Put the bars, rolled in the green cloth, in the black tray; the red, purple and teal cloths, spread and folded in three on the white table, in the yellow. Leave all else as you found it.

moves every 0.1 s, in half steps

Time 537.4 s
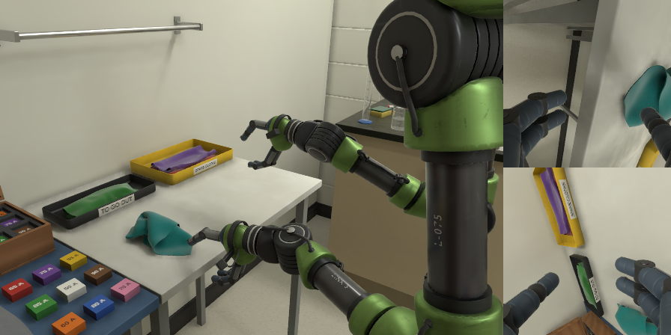C522 R501596520433557548536581453059t500461646i512538647m488538647e620607457 L479639449444573540435432535077t500566645i512471647m488471647e563604346

L506498495501500502500t500480502i500512497m500512497
L505498496t500493500i500505500m500505500
L505498496501500502500t500493499i500504501m500504501
Lt500494498i500502501m500502501
L503498497t500491499i500504500m500503500
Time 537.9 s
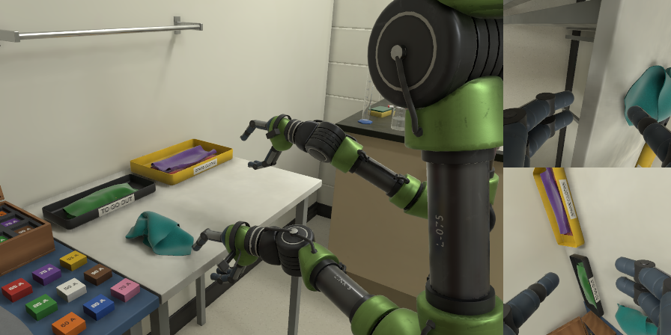C522 R501596520433557548536581453059t500461646i512538647m488538647e620607457 L480639449444572540436431534054t500550646i512478647m488479647e564603345

Lt500490499i500503500
Lt500488500
Lt500488500m500501500
L502498499t500488500
Lt500488500
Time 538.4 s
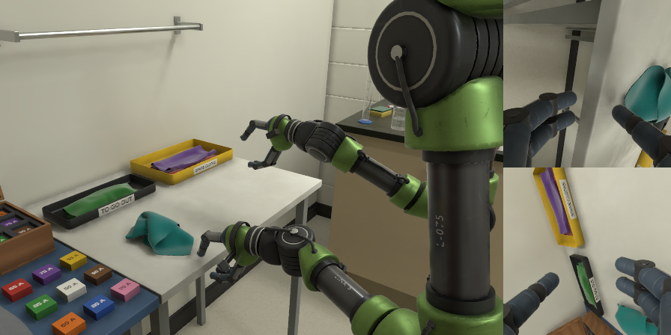C522 R501596520433557548536581453059t500461646i512538647m488538647e620607457 L480639448444572540436431534036t500534645i512481647m488481646e564603345

Lt500488500
Lt500488500i500501500m500501500
L502496499501500502500t500490500
L502494499503500503500t500492497i500509498m500508498
L500490500t500497500i500504500m500503500
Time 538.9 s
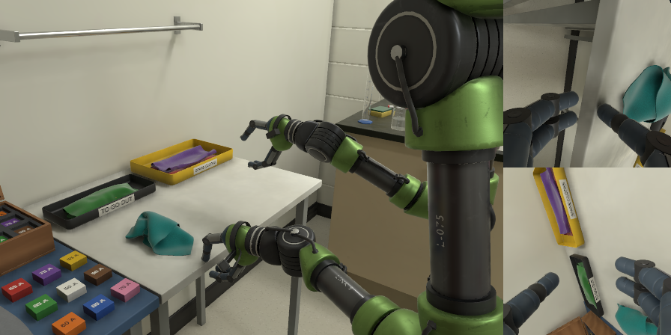C522 R501596520433557548536581453059t500461646i512538647m488538647e620607457 L480639448443571541437430534016t500518644i512485646m488484646e564603344

L500488500t500496500i500504500m500504500
L500486500500500503500t500498501i500503501m500502501
L499486498t500496501i500504501m500503501
L500488500t500496500i500505500m500504500
Lt500496500i500506500m500505500
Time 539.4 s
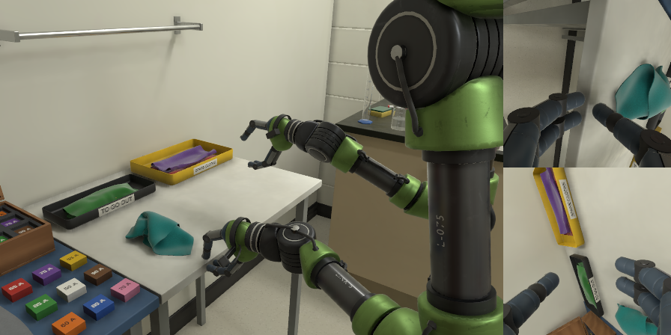C522 R501596520433557548536581453059t500461646i512538647m488538647e620607457 L480636449442571541438430534007t500514645i512490647m488488647e564603344

Lt500495500i500506500m500505500
Lt500495500i500505500m500505500
Lt500495500m500505500
Lt500495500m500504500
Lt500494498i500506498m500505498
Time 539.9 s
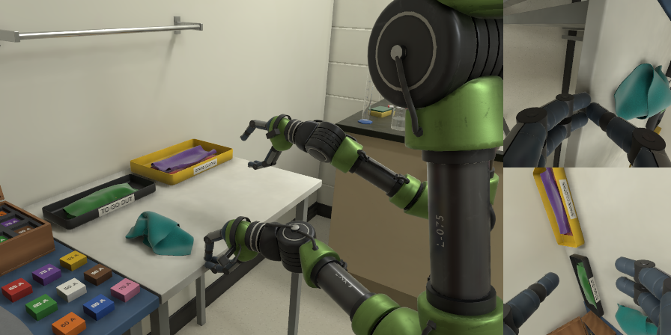C522 R501596520433557548536581453059t500461646i512538647m488538647e620607457 L480636449442571541438430534000t500507645i512495647m488495647e564603344

Lt500485492i500513494m500512494
Lt500477485i500520489m500519489
Lt500483490i500514492m500514493
Lt500487493i500511494m500510495
Lt500496498i500503498m500503499
L502496499500500497500t500510502i500489501m500490502
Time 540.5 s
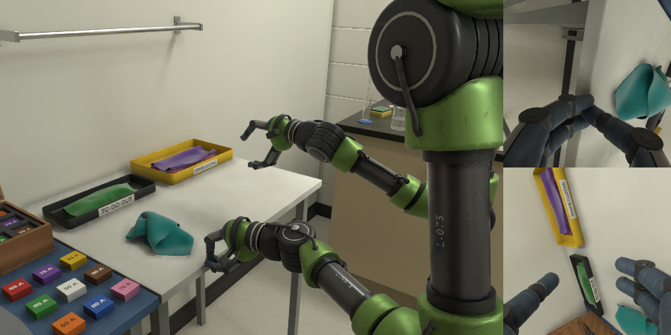C522 R501596520433557548536581453059t500461646i512538647m488538647e620607457 L480636449442571541438430534000t500503643i512498645m488498645e564603344

L500494500t500511503i500489502m500490502
L500492500497500497500t500513502i500487501m500487501
L500492503496500495500t500508501i500493501m500493501
L500492503496500495500t500509500i500491500m500491500
L500492503496500495500t500503500i500497500m500497500
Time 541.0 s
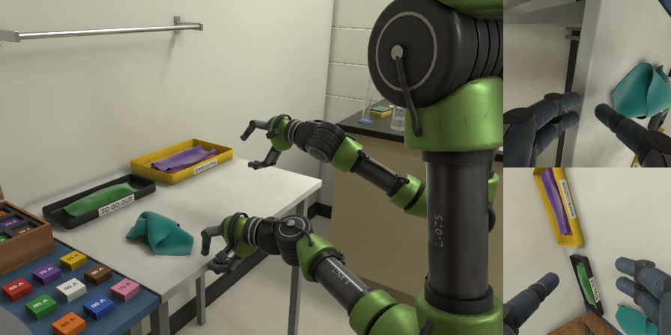C522 R501596520433557548536581453059t500461646i512538647m488538647e620607457 L479635449445573539435432535017t500518645i512484647m488484647e564604345

L500492500495500494500t500507500i500492500m500492500
L498492501495500494500t500502500i500498500m500498500
L500492503495500494500t500507500i500493500m500493500
L498492504496500495500t500502500i500498500m500498500
L500494503496500495500t500507500i500493500m500492500
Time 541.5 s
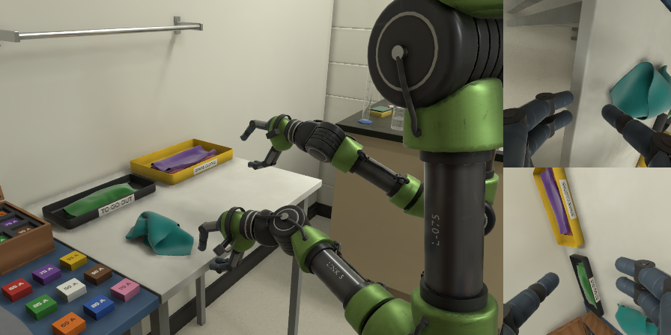C522 R501596520433557548536581453059t500461646i512538647m488538647e620607457 L479633450448577537432436537029t500524645i512477647m488478647e563604348

L498496501496500495500t500502500i500498500m500498500
L498496501498500494500t500507500i500492500m500492500
L497498503498500494500t500502500i500498500m500498500
L497498503496500495500t500508500i500492500m500492500
L498498504496500495500t500502500i500498500m500498500
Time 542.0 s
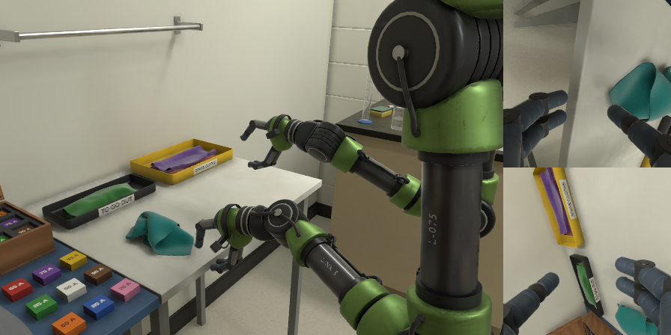C522 R501596520433557548536581453059t500461646i512538647m488538647e620607457 L478633450451580534430440539044t500532645i512470647m488470647e562605350

L497498505496500495500t500508500i500492500m500492500
L497500505496500495500t500502500i500498500m500498500
L495500504496500495500t500508500i500491500m500492500
L494500505496500495500t500502500i500498500m500498500
L494500505498500494500t500508500i500491500m500491500
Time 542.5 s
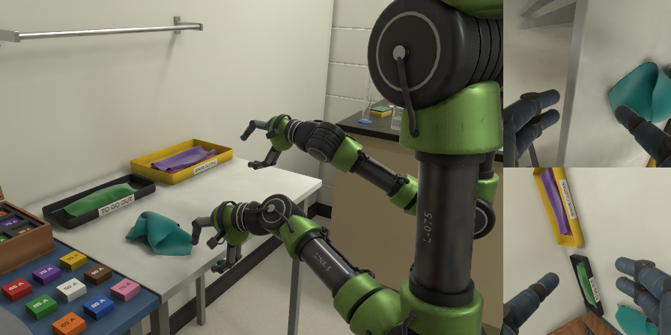C522 R501596520433557548536581453059t500461646i512538647m488538647e620607457 L477633452454583532428444541057t500538645i512463647m488464647e560606353

L494500505498500494500t500501500i500499500m500499500
L494502505496500495500t500508500i500491500m500491500
L494502505496500495500t500501500i500499500m500499500
L492502506496500495500t500509500i500491500m500491500
L494502505496500495500t500501500i500499500m500499500
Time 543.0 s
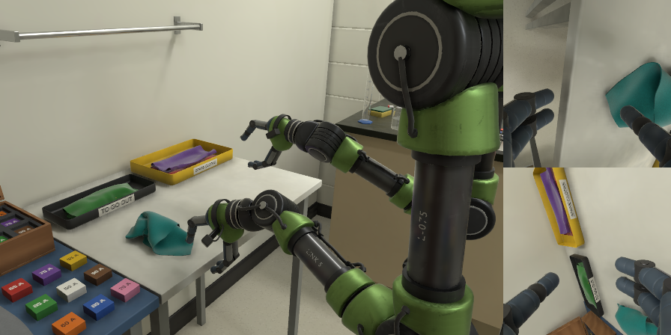C522 R501596520433557548536581453059t500461646i512538647m488538647e620607456 L475634453457585530426448542073t500546645i512456647m488456647e559606356

L494502505t500509500i500491500m500491500
L494502505497500497500t500502500i500499500m500499500
L494502505497500497500t500509500i500491500m500491500
L494502505496500495500t500503500i500498499m500498499
L495504504t500509500i500491500m500491500
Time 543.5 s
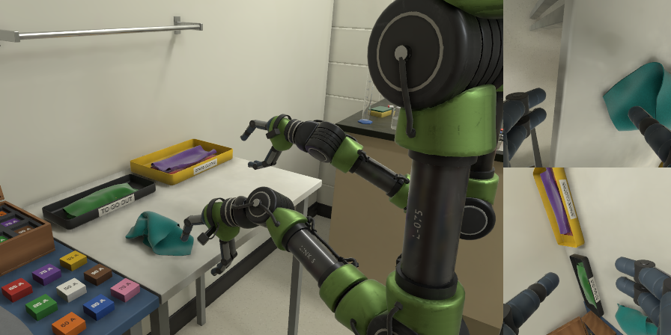C522 R501596520433557548536581453059t500461646i512538647m488538647e620607456 L474635454460587528424451543087t500553646i512449647m488449647e557607359

L497504503497500497500t500503500i500498500m500498500
L497504503t500508500i500491500m500491500
L497504503499500498500t500503500i500498500m500497500
L498504501t500508500i500491500m500491500
L500504500
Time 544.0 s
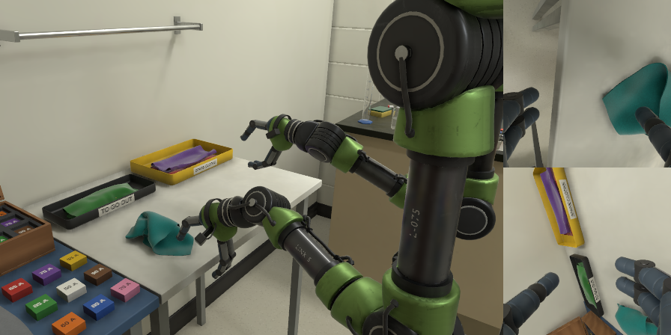C522 R501596520433557548536581453059t500461646i512538647m488538647e620607456 L473636455461588527423453544105t500562646i512440647m488440647e556607361

L500508500
L500510500i500498499
L502516499
L502518499
L502522499
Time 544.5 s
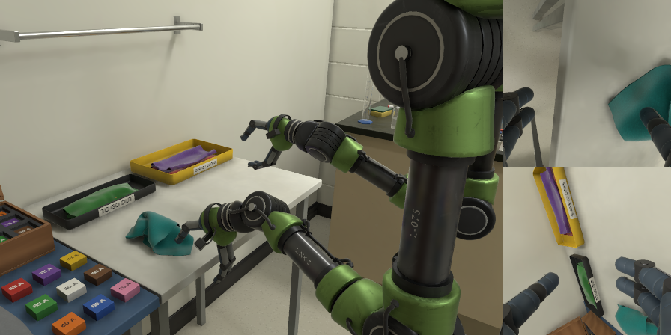C522 R501596520433557548536581453059t500461646i512538647m488538647e620607456 L473639455461588527423453544111t500565646i512436646m488437647e556607361

L503522500
L502520499
L502514499
L502508499
L502504499
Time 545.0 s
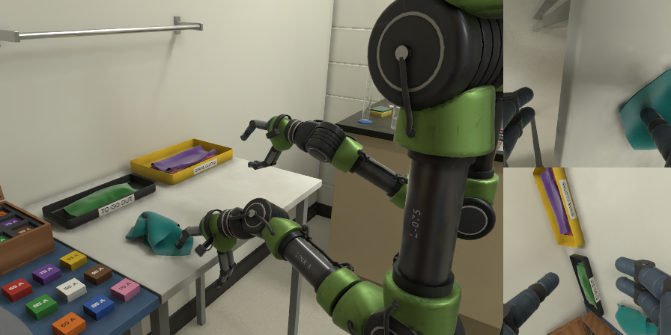C522 R501596520433557548536581453059t500461646i512538647m488538647e620607456 L473643455461588527424453544112t500566645i512436646m488437647e556607361

Lt500499500
Lt500498500
L502502499500498497500
hold
Lt500497501
Lt500495501i500501500
L502500499500500500500i500502501
